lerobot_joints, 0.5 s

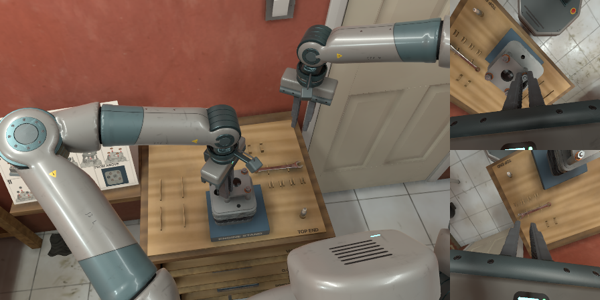R joints 133 20 -126 98 -50 71 89, 584 -102 285, 0 0 -100, 52 85 0, 22. L joints 123 34 -107 129 -67 76 141, 435 127 232, 0 0 -100, -80 60 0, 12. Torso joints 633. Base. Camera -5 151 1017, 59 -4 -81, -12 -99 -4
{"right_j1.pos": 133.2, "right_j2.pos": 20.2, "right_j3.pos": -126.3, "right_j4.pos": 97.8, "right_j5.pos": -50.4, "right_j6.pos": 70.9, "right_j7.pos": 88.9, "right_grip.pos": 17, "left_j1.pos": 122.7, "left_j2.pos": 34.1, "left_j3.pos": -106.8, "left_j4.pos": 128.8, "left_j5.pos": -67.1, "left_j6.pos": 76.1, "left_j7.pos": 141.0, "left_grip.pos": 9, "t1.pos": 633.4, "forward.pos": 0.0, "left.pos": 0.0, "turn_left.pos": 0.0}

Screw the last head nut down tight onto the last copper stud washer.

{"right_j1.pos": 133.2, "right_j2.pos": 20.2, "right_j3.pos": -126.4, "right_j4.pos": 97.9, "right_j5.pos": -50.4, "right_j6.pos": 70.9, "right_j7.pos": 88.9, "right_grip.pos": 17, "left_j1.pos": 115.9, "left_j2.pos": 35.3, "left_j3.pos": -98.6, "left_j4.pos": 128.9, "left_j5.pos": -69.5, "left_j6.pos": 82.6, "left_j7.pos": 82.4, "left_grip.pos": 0, "t1.pos": 633.9, "forward.pos": 0.0, "left.pos": -0.1, "turn_left.pos": 0.0}
